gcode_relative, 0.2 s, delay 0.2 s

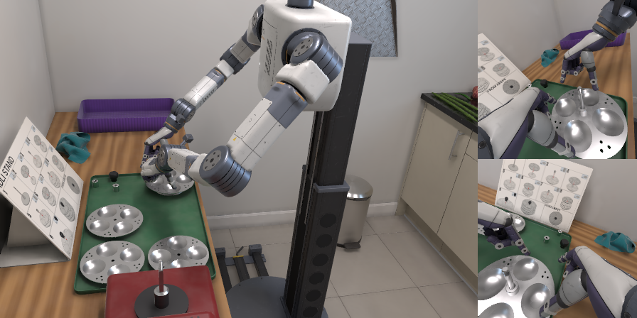R 449 -229 62, 0 36 -93, 100 0 1, 66, tips 15 -9 124, 15 99 126, 6 43 74, -10 40 66, -21 39 59. L 437 -106 66, -18 -32 -93, -76 64 -7, 65, tips 15 8 124, 15 -99 126, 6 -44 74, -10 -40 66, -21 -39 59. Base. Camera 466 1201 862, -20 -86 -48, -98 19 6

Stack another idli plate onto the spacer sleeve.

T1 G91 G1 X30.9 Y23.3 Z3.8 A-0.4 B0.1 C-1.0 S66.0
T2 G91 G1 X24.9 Y37.3 Z0.7 A-0.1 B0.7 C5.8 S66.4
